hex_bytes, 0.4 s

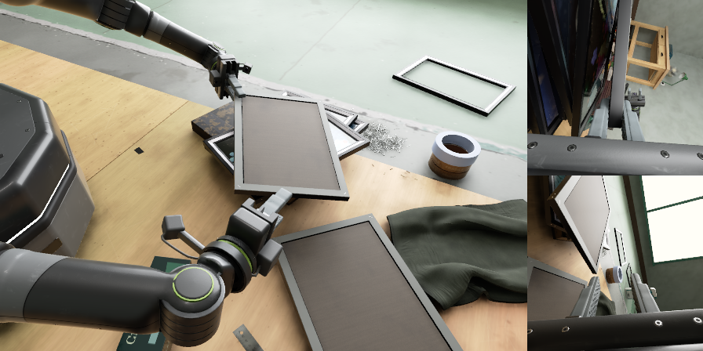R 21 413 344, 48 24 84, 25 -96 13, 40. L -64 490 782, 42 11 -90, 18 -98 -4, 15. Camera 647, 0 70 71, 100 0 0

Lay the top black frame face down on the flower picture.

7E08137E5800800800A3488F6437D970578F98DFFF
